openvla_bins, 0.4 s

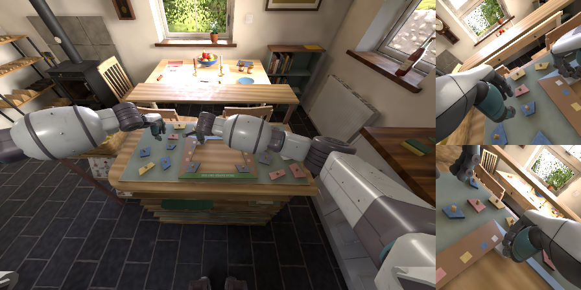R -96 -31 844, 1 62 79, -28 -75 60, 0, tips 22 47 153, 33 68 154, 9 67 155. L -305 -56 769, 0 61 79, 3 79 -61, 27, tips 21 -34 153, 33 -81 155, 9 -82 155. Base. Head 0 49. Camera 663, 0 -66 -75

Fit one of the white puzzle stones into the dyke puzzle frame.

128 129 129 128 128 128 2 127 123 128 128 133 128 128 134 128 128 128 128 128 128 128 58 128 128 128 128 128 128 128 128 128 128 128 128 128 128
